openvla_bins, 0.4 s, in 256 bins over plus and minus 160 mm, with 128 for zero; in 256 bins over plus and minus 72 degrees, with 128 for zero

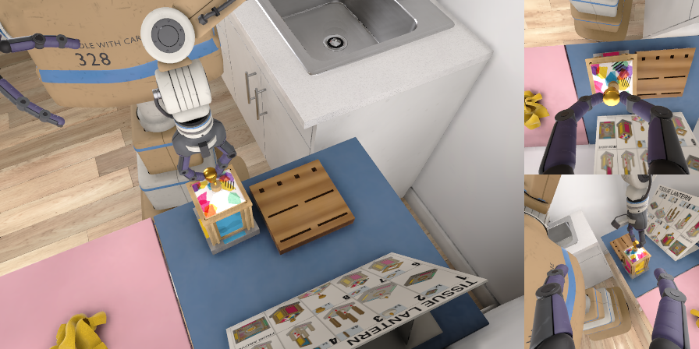R -333 -158 630, 84 18 51, -3 95 -30, 126, tips 0 -74 146, 0 74 147. L -103 -5 741, 4 52 86, 92 -34 16, 20, tips 0 18 145, 0 -18 146. Base. Camera 872, -4 -52 -85

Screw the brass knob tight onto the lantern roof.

128 128 128 128 128 128 255 128 128 128 128 128 128 133 132 133 127 126 128 10 128 128 128 128 128 128 128 128 128
